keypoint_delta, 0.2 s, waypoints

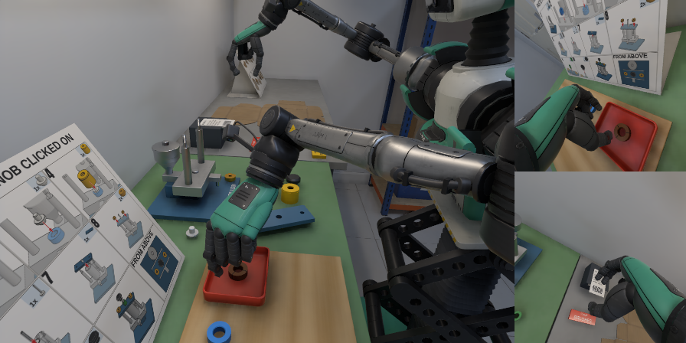R -30 152 927, 0 100 0, -96 0 27, 42, tips 15 18 124, 24 75 125, 6 76 125, -10 40 66, -22 39 59. L -34 352 377, 0 100 0, 65 0 76, 27, tips 15 -18 124, 15 -76 125, 6 -44 73, -10 -41 64, -22 -39 58. Base. Camera 422, 1 46 89, 100 -2 0

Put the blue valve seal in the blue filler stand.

R500500500496500500505500500t500499500i500500500m500500500r500501499l500501499 L487499456497500499505501504t500500500i500500500m500500499r500500501l500500500 B500500500
